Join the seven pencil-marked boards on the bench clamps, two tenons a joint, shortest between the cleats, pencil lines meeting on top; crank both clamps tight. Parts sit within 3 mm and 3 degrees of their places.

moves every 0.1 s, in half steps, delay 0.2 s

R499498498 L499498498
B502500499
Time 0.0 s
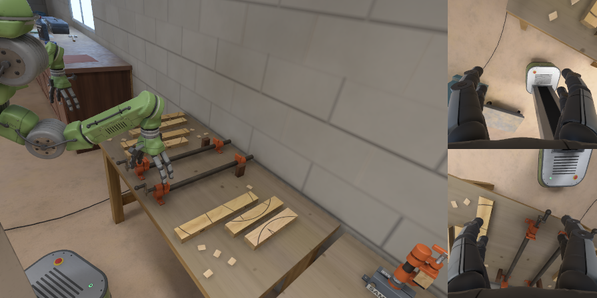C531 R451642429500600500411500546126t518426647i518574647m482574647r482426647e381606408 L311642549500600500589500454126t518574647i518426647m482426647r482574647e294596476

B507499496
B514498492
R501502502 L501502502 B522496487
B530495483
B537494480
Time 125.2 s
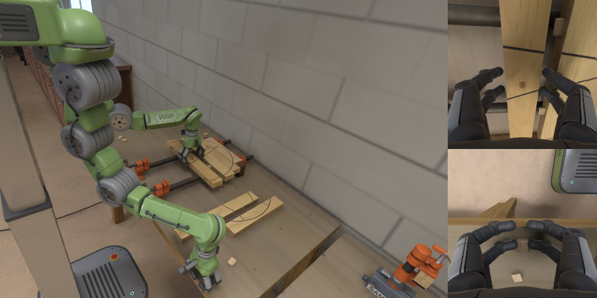C531 R506702367499600500434499575011t518485629i518512629m482516631r482484631e434633394 L480682513507600506576490564065t518541646i518460646m482460646r482541646e401623487

R498468501t500502499m500489494r500511494 L495492498516500480500
R498456501 L501492502512500484500
R497454499t500499503i500507504m500498500r500502500 L507496508507500492500
R498460501t500498503i500507504 L511498512
R498476501 L514498513
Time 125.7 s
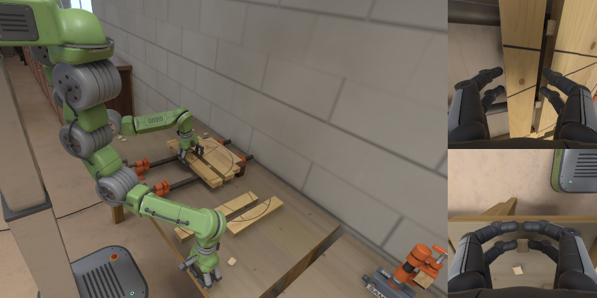C531 R506695367500600500434500575003t518488628i518507626m482516631r482484631e434632394 L481680513522596519573471562066t518541646i518459646m482459646r482541646e392628483

Rm500497499r500503499 L514498513
L512500514
Rm500496499r500504499 L512500514i500502500m500502500
L511500512i500503500m500503500
Rm500496498r500504498 L511498512
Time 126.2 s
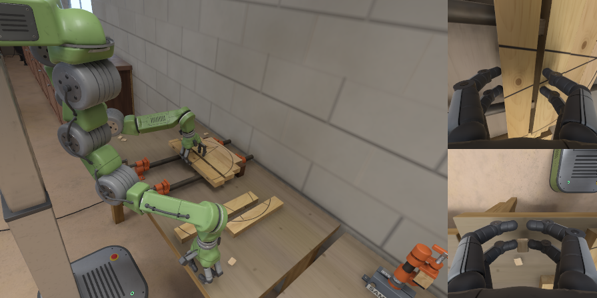C531 R506691367499600500434499575012t518486631i518514630m482516632r482484632e434631394 L485680517522596519573471561068t518541646i518457646m482457646r482541646e396626485

Rm500495498 L507498508
Rm500495497r500505497 Li500504500m500504500
L493490495498500501500i500504500
Rm500494497 L484482488496500505500i500504501m500505501
Rm500494497r500506497 L486470491486500517500i500504501
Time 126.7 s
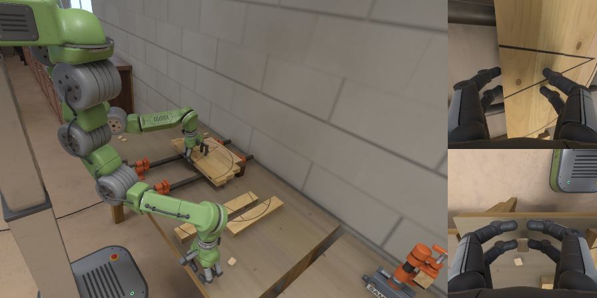C531 R506691367499600500434499575012t518486631i518514630m482516632r482484632e434631394 L486679518522596519573471562067t518541646i518459646m482458646r482541646e398625486

L492464498476500527500i500499500m500500501
Rm500493496 L501460502475500529500m500498499
Rr500507496 L498470501478500526500m500498499
L497482499487500514500
L496492500496500505500m500499500
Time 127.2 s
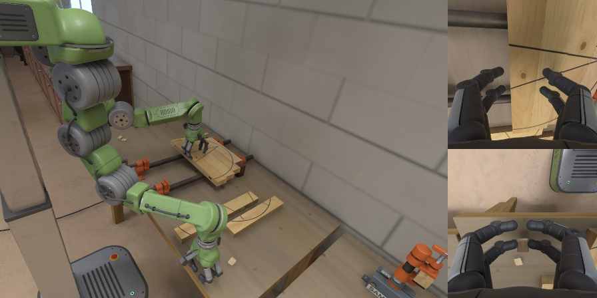C531 R506691367499600500434499575012t518486631i518514630m482516631r482484632e434631394 L484672516504600504577494564065t518541646i518460647m482460647r482541646e409615491

Rm500492496
Rr500508496 L497496499500500500500
Rm500492495r500508495
hold
Rm500491495r500509495
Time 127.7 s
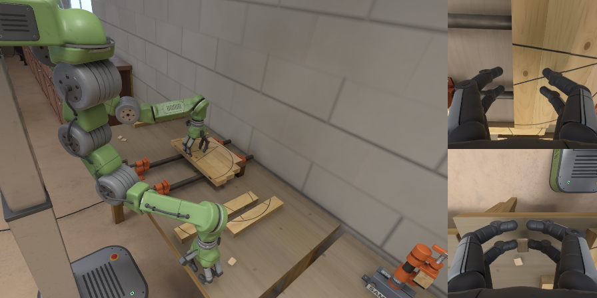C531 R506691367499600500434499575012t518486631i518514630m482516631r482484631e434631394 L484671516500600500577500564066t518541646i518459647m482459646r482541646e411614492

hold
hold
Rm500490495r500510495
Lt500505501i500495501m500495501r500505501
Lt500516503i500484503m500484503r500516503
Rm500489494r500511494 Lt500522502i500474501m500474501r500526501
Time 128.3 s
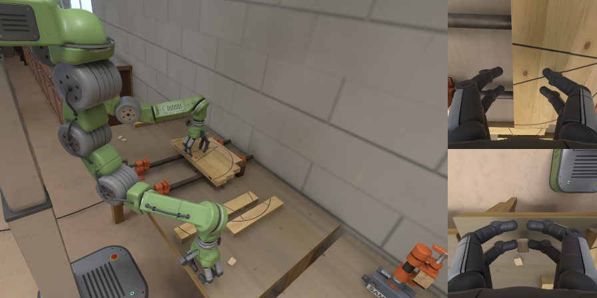C531 R506691367499600500434499575012t518486631i518514630m482516631r482484631e434631394 L484671516500600500577500564068t518542647i518458647m482458647r482542647e411614492

Lt500525499i500473499m500473499r500527499
Lt500515498i500482497
Rm500488494 Lt500510498
Rr500512494
hold
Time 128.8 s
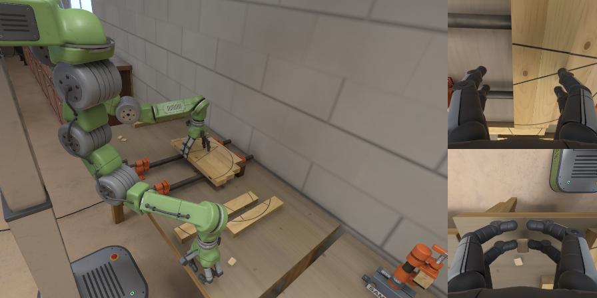C531 R506691367499600500434499575012t518486631i518514630m482516631r482484631e434631394 L484671516500600500577500564126t518571647i518428647m482427647r482573647e411614492

R497498504t500503500i500498501m500493497r500506497 L495498503t500495500i500503500m500503500r500497500
R496496522t500505500i500496501m500497499r500502499 L479500511500504500500t500487500i500509500m500508500r500492500
R492496545i500495500m500499499r500501499 L460502522500508500500i500512500m500511500r500489500
R487494573499502498500t500504500i500494500 L436504537500512500500t500491499i500511500m500510499r500490499
R483494595t500503500i500494500 L415506548500516500500t500494499i500511499m500510499r500490499
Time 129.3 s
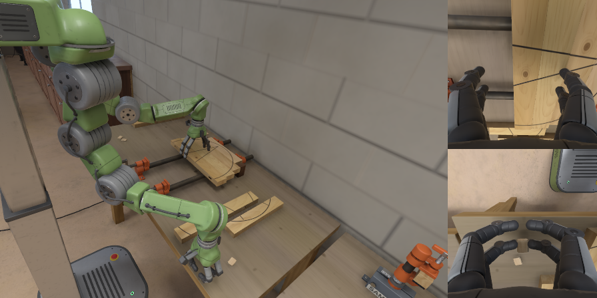C531 R506691370499600500434499575006t518489631i518512631m482516631r482484631e432631395 L482671518500600500578500563116t518565647i518433647m482432647r482568647e408616492

R482492610t500503500i500495500r500501500 L404508554500520500500t500495500i500511500m500510500r500489500
R483492611t500503500 L403510557500520500500t500495500i500512500m500511500r500488500
R484494613t500499500i500499499 L403510557500520500500t500494500i500513497m500512500r500488500
R484496613t500500498i500496497m500496498r500504498 L403508557501520502500t500493500i500512493m500511497r500488495
R484494613 L402508555501520502500t500492500i500513487m500511491r500488490
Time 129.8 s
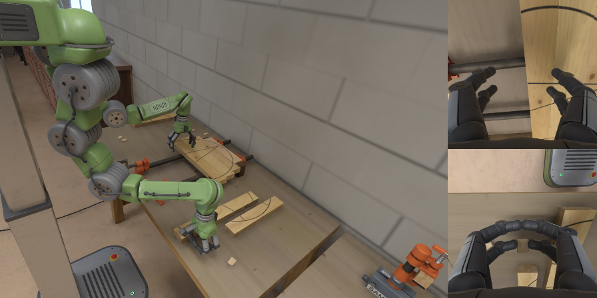C531 R502689396500600499435501576000t518493631i518506632m482516631r482484631e425632399 L460673531501600500587499550088t518555646i518451646m482449647r482550647e391623494

R486494612503502501500t500503498i500494497m500494498r500506497 L402508555501520502500t500492499i500512487m500513485r500487485
R485492615t500502499i500497498m500496498r500504498 L401510556501520502500t500491495i500511491m500511487r500489488
R485494615 L402512558501518502500t500491491i500509496m500511492r500490493
R485494615m500496498 L403516557501518502500t500491488i500503499m500505497r500497498
R485494615 L403520557499520503500t500489489i500504500m500504499r500495500
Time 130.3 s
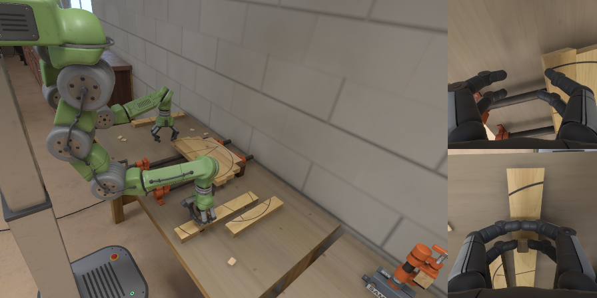C531 R498688425500600499435501576000t518492630i518505630m482516631r482484631e426633401 L435676545501600500594499533054t518541643i518471631m482469632r482530631e377625493

R484494613 L405520556501520502500t500491493m500504500
R486492612 L404522554501520502500t500492497i500502500m500503500
R486492610i500497499 L406524553501520502500t500503502i500503499m500503499r500497499
R488492604 L406524553500520500500t500498499i500506498m500507498r500493498
R489494585 L404524554500518500500t500499499i500501500m500501500r500499500
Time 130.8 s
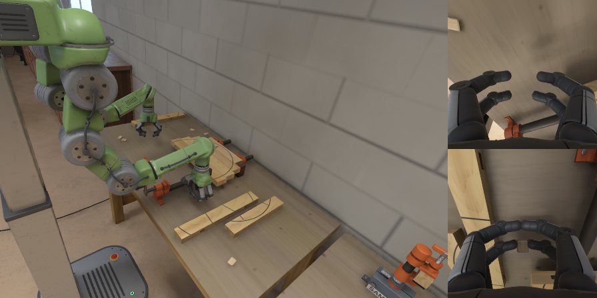C531 R494686458500600499435501576000t518492630i518505630m482516631r482484631e435632410 L408682562500600499599500515035t518527631i518476630m482476630r482524630e370626495

R492496561502502499500 L404522554503518501500t500494497i500503499m500503499r500497499
R494498531t500501499i500498498 L404522554503520501500t500497500i500497501m500497501r500504501
L406522553501520502500i500497501m500497501
L409520551501518502500
L415520548503516501500
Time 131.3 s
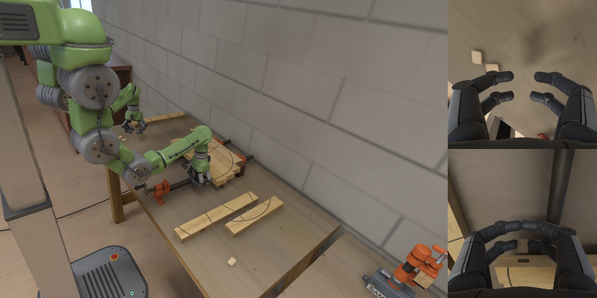C531 R492686472500600499436501577000t518492630i518505630m482516631r482484631e439631417 L385688575501600499600499499030t518524630i518478630m482478630r482522630e364626501

L430516538503514501500
Rt500501500 L449510528501512502500
L474504514
hold
hold
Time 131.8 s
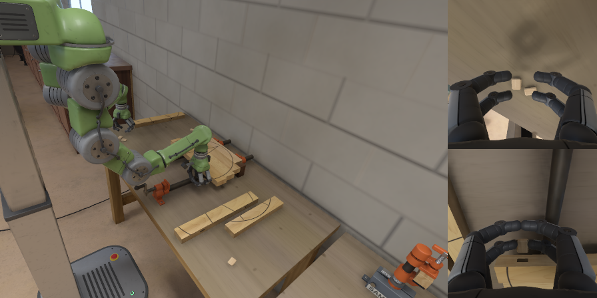C531 R492686472500600500436500577000t518492630i518505630m482516631r482484631e439631416 L367692586500600499599500486032t518524631i518476631m482476630r482524630e361624509

hold
hold
hold
R501500497 L503498496
R503500496
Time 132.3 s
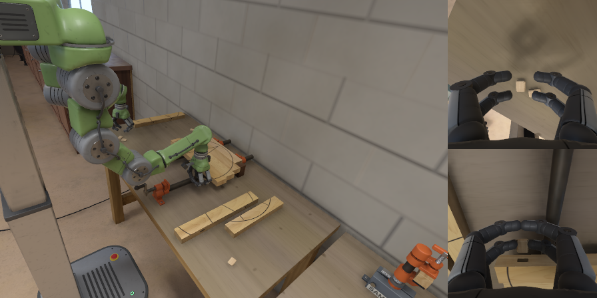C531 R492686471500600500436500577000t518492630i518505630m482516631r482484631e439631416 L367692586500600500599500486032t518524631i518476631m482476630r482524630e361624509

Rt500502499i500497499 L503498496
hold
hold
hold
Rt500501499
hold
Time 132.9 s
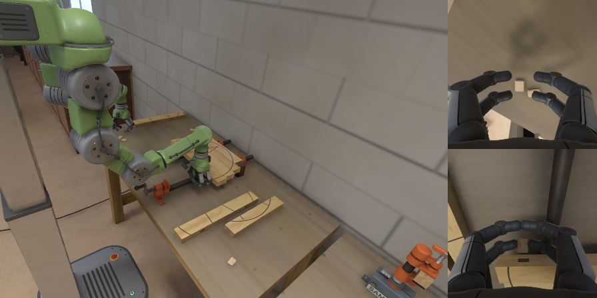C531 R493686471500600500436500577000t518492630i518505630m482516631r482484631e439631416 L367693585500600500599500486032t518524631i518476631m482476630r482524630e361624509

hold
R508498507 L497512499
R517500516 L493528499
R521500518 L493536499
R518498513 L496532500
R513496507 L498524501
R505496502 L498520496
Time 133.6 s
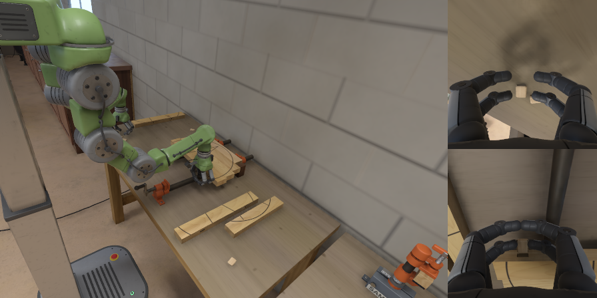C531 R496686475500600500436500577000t518492630i518505630m482516631r482484631e442629420 L366699586500600499599500486032t518524631i518476631m482476630r482524630e361625510

R502498499
R502500499
R502502499
R500502500
R500500500
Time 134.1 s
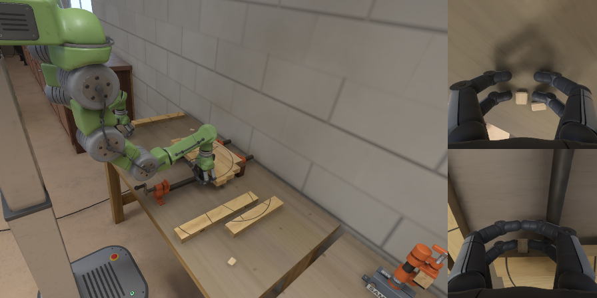C531 R498686476500600500436500577000t518492630i518505630m482516631r482484631e443629421 L366702586500600500599500486032t518524631i518476631m482476630r482524630e361626510

R502498499i500498498
R502498499
R502498499
R505498502i500498499
R509498504
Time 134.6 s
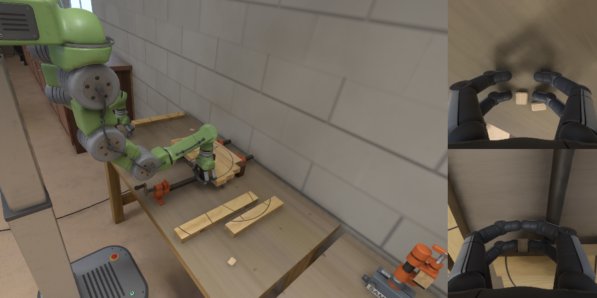C531 R498686476500600500436500577000t518492630i518505630m482516631r482484631e444629421 L366702586500600500599500486032t518524631i518476631m482476630r482524630e361626510

R511498508
R511498508
R506500503
hold
R501498497
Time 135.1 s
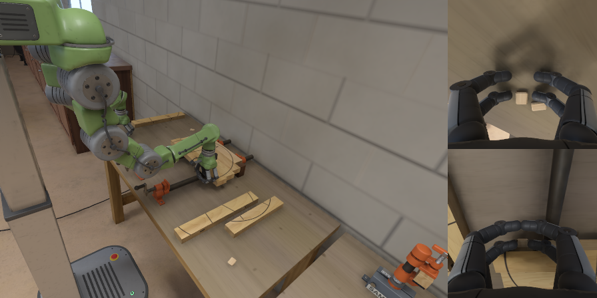C531 R500686478500600500436500577000t518492630i518505630m482516631r482484631e446628423 L366702586500600500599500486032t518524631i518476631m482476630r482524630e361626510

hold
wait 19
Rt500501500 L499500498502498499500t500496500i500503500m500502500r500498500
R499496498t500497501i500503500m500499499r500501499 Lt500494500i500505500m500508500r500492500
Rt500490501i500512501m500504500r500496500 L498498496500496500500i500505500m500505500r500493500
R499496498t500485501i500518501m500508500r500493500 Lt500497500i500505500m500505500
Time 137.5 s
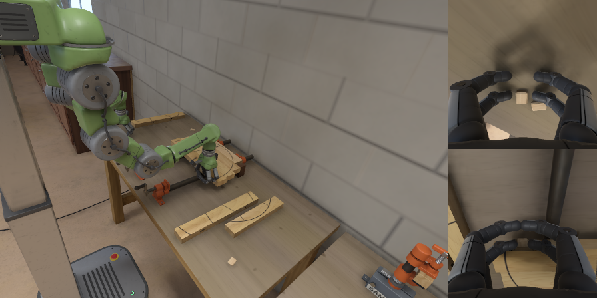C531 R500686478500600500436500577000t518492630i518505630m482516631r482484631e446628423 L366702586500600500599500487028t518522631i518478631m482477630r482523630e360626510

R499496498t500488500m500508500r500493500 L499498498500496500500t500498500i500505500m500505500r500496500
R499494498i500509500r500495500 L499498498500496500500t500498500i500504500
R494488494 L499498498500496500500t500497500i500503500
R491476491 Lt500501499i500501499r500498499
R490462490i500501500 L498500496500496500500t500499498i500504497m500505497r500495497
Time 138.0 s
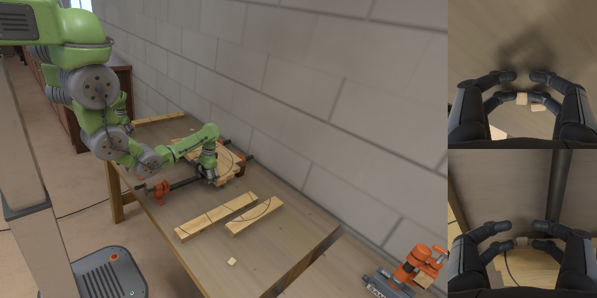C531 R500685478500600500436500577030t518476631i518523631m482524631r482477631e446628423 L366702586500600500599500490016t518517631i518485631m482484631r482516631e360626510

R491452491 L498498496
R493454492 L499492498i500504498m500506497r500494497
R494462494 L499482498t500499500r500493497
R497478495 L499468498t500498499i500503499m500507496r500492496
L501458497m500508496r500491496
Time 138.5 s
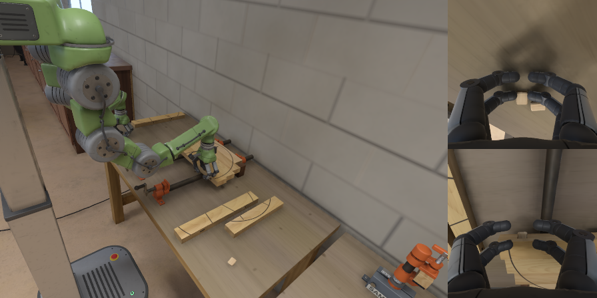C531 R498674476501600500436500577032t518476631i518524631m482524631r482476631e445626422 L366700586500600500600500492010t518515629i518489628m482484630r482516630e360626510

L501454497t500498499i500503499m500509495
L501458497i500503499m500510495r500490495
L499474498r500489495
Lt500501503i500493504m500502500r500498500
L499498498r500497500
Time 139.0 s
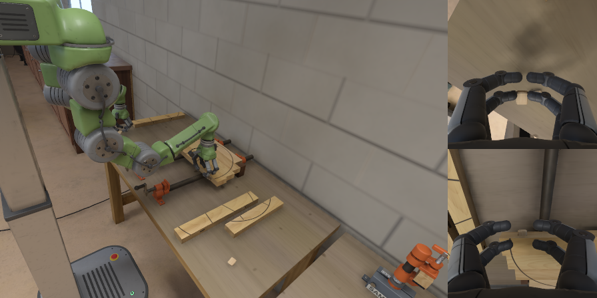C531 R498673476500600500436500577032t518476631i518524631m482524631r482476631e445626422 L366691586500600500600500492004t518513628i518493627m482484630r482516631e360624509

hold
Lm500503499r500497499
Lr500497499
Lm500504499r500496499
Rt500494506i500506506m500506506r500494506
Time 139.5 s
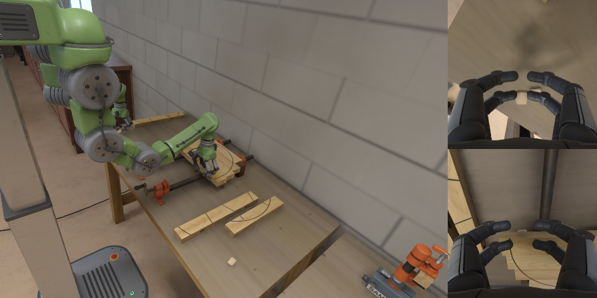C531 R498673476500600500436500577032t518476631i518524631m482524631r482476631e445626422 L366691586500600500600500492012t518514631i518486631m482484631r482516631e360624509

Rt500479515i500521515m500521515r500479515 Lr500496498
Rt500466516i500538516m500538516r500462516 Lm500505498r500495498
Rt500460509i500541509m500541509r500459509 Lr500495497
Rt500472501i500529501m500528501r500472501
Rt500485498r500487498 Lm500506497
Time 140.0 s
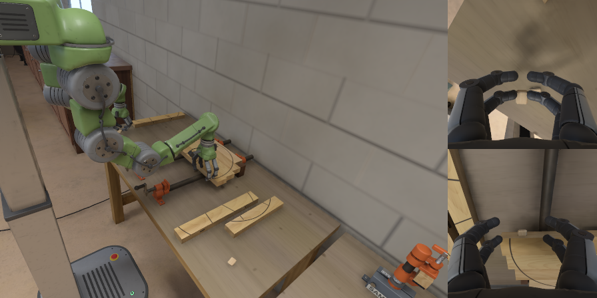C531 R498673476500600500436500577116t518435648i518566648m482567648r482433648e445626422 L366691586500600500600500492013t518514631i518486631m482484632r482516632e360624509

Rm500504499 Lr500494497
hold
R500498496500498500500t500505500i500497500m500497500r500502500 L503498496500498500500t500497500i500503500m500504498r500496498
R502500492500486500500t500512500i500492500m500491500r500508500 L516496487500486500500t500495500i500505500m500502499r500498499
R506502486500470500500t500513500i500489500m500488500r500512500 L533496473500470500500i500505500
